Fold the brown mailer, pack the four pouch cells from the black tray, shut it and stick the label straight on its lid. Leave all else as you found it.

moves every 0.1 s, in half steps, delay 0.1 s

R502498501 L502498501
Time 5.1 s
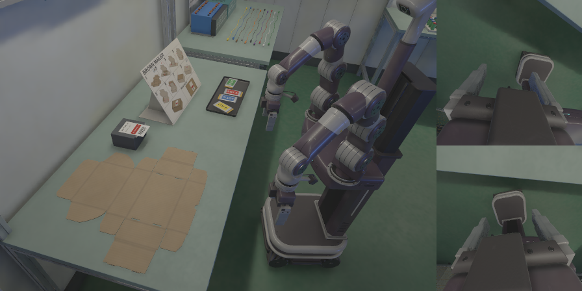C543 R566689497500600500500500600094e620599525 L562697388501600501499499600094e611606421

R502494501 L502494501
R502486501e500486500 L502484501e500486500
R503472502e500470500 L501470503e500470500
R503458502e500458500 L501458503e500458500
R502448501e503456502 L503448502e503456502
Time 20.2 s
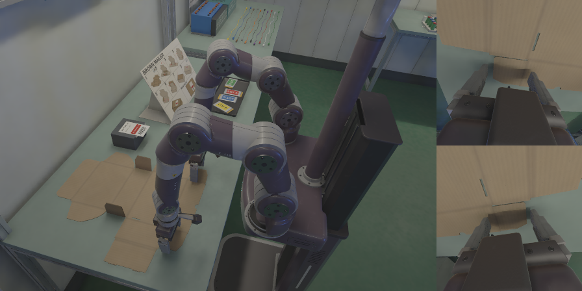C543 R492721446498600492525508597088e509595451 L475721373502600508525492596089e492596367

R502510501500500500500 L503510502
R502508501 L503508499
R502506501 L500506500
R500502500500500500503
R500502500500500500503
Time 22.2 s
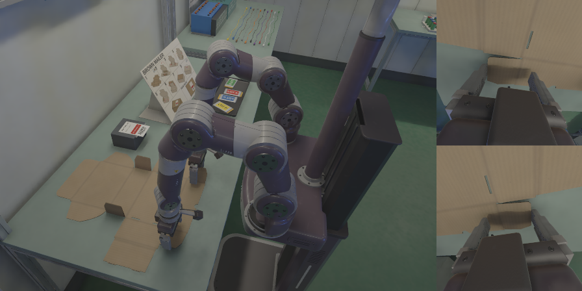C543 R492719444498600490525510596092e510595450 L476719376502600509524491597091e493595369

R491452476473500507500 L507454523529502492500
R491454476470498507500 L507456523529500492500
R498470496470498507500 L502472501529500492500
R504490521473500507500 L496492476527500493500
R506518532482500506500 L491520464516500496500
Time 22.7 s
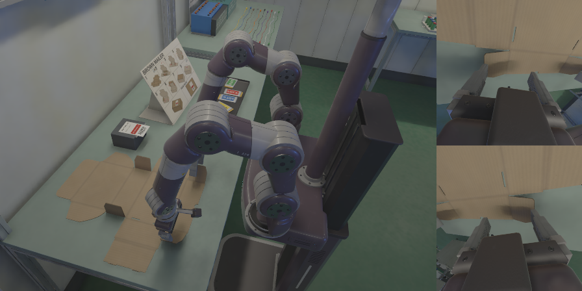C543 R491709442493595469523532592090e521590456 L477709378508595531524468592089e500591362

R507540530 L494542468
R507548516 L499548486
R503538499 L502538501500500500500
R503520495 L504522505
R504506498
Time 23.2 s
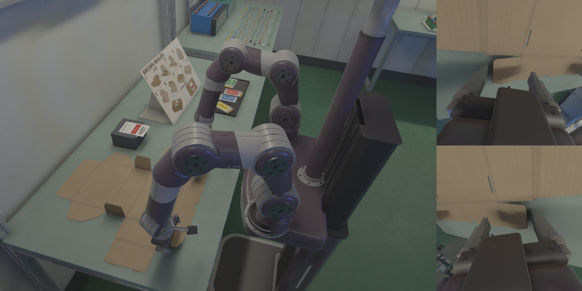C543 R492718446492593464522537590090e519599463 L475719374510593536523462590089e494600355

hold
hold
R496498491 L504498516
R492496479500500500495 L506494529500500500496
R492478479 L506480529
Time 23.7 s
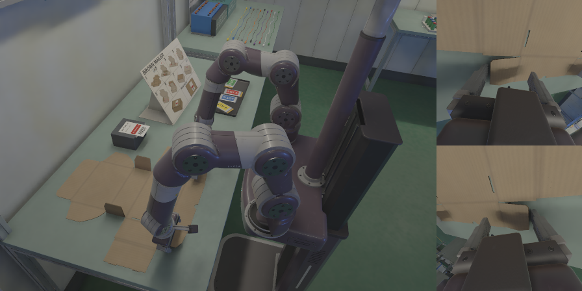C543 R491719445491593464522537590090e519600462 L476719376510593536523463590089e494601356

R496458479498500499484 L509464524502500501482
R496456476 L510462522
R495460474499500502485 L509464524501500498485
R492472467 L510474534501500498500
R491482457500500500485 L511482544502500501485
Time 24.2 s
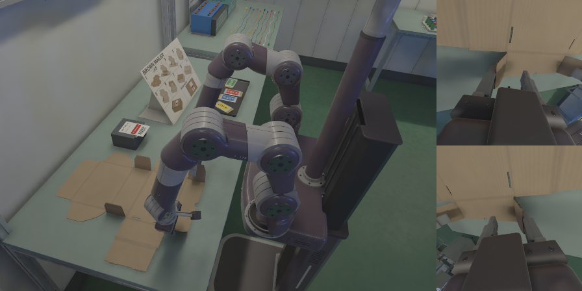C543 R489709438491593464523537590055e521593458 L477711382509593536523463590055e498594361

R489492453 L514488546
R489500453498500499490 L513492543500500500490
R490518454 L513512543
R492536455 L512532545
R493546465 L510544537
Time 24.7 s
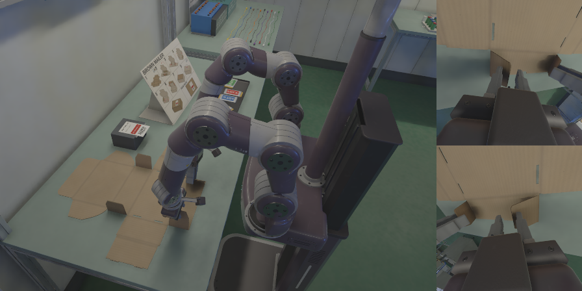C543 R486711426492593464523537590030e519593450 L480711394509593535523464590030e501593368

R495546474 L509548527
R498538485 L507540516e481534512
R501524494 L506524506
R503492507499500502500 L501490494
R507466516 L496460484
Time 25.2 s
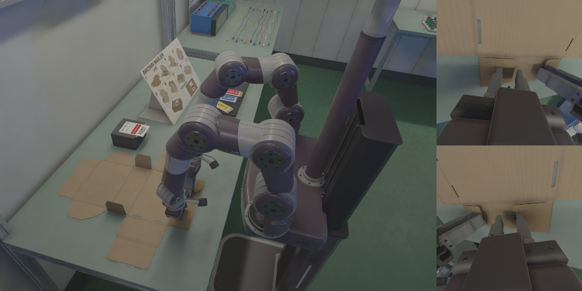C543 R485719421491593464523537590030e516602446 L482720399509593536523463590030e497601373

R509448531 L491446469
R515448544 L490448454
R517462557 L488462443
R509476562503500499516 L478476440498500499516
R476486567511500497500 L445486452489500503500
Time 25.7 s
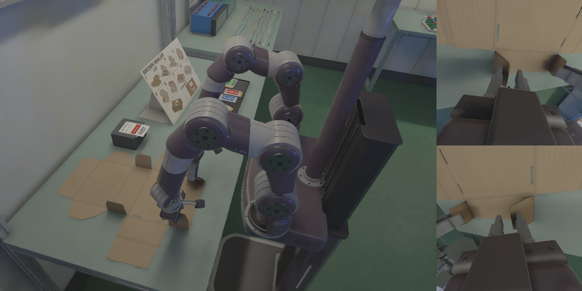C543 R487709430491593463523538590030e521593452 L479709390509593536523463590030e500592366

R441494574520500494525 L412492463481500505534
R436504585523500493500 L402504457475500506500
R450514598525500494518 L408512439475500506518
R468518607522500495500 L420518423479500508500
R476522612521500496508 L426522413480500506508
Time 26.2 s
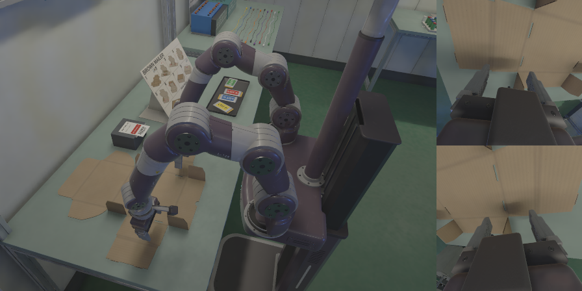C543 R475709454496598480524521595082e513592460 L457709375506598520524479595082e491593363

R484534612518500497500 L430532411480498506500
R486542604518500497500 L436540417482498506500
R492530568 L461530446
hold
hold
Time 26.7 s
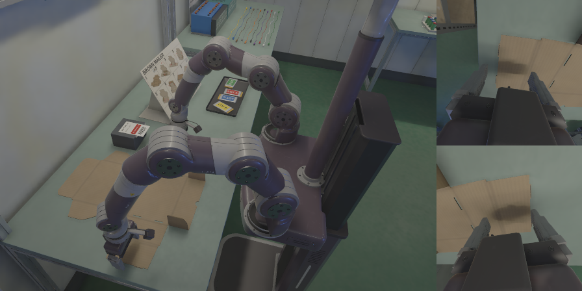C543 R471717476499600491524509597090e507601471 L443717358503600509524491597090e482603356

L504496498
R502502504 L502500501
R502516513502498501500 L505516510497500501500
R501528522 L512530519496498502500
R501526517 L512526514
